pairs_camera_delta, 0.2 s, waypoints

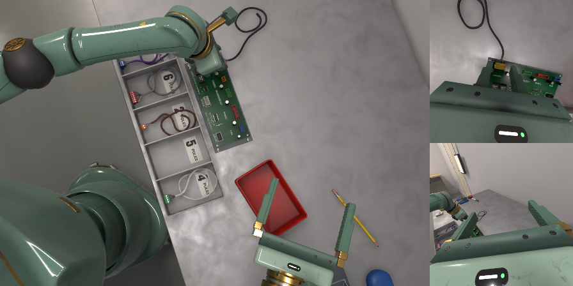R 150 87 544, 34 -91 25, 94 30 -16, 110. L 10 -204 830, 35 -1 94, 33 94 -12, 37. Camera 870, 1 -11 -99

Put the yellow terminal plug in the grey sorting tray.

R: position x=+0 y=+0 z=+0 | L: position x=+0 y=+0 z=+2
